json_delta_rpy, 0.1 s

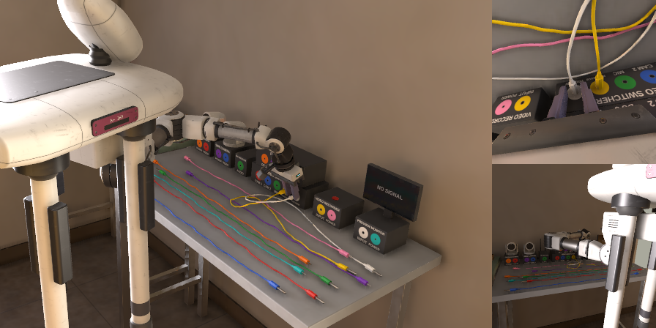R 746 -276 900, 35 -13 -93, 35 94 0, 26. Base. Camera -817 -965 1729, 80 45 -40, 51 -86 6

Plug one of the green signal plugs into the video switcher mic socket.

{"arm": {"position": {"x": -8.7, "y": -0.7, "z": 10.2}, "rotation": {"roll": 0.0, "pitch": 0.0, "yaw": -1.3}}}
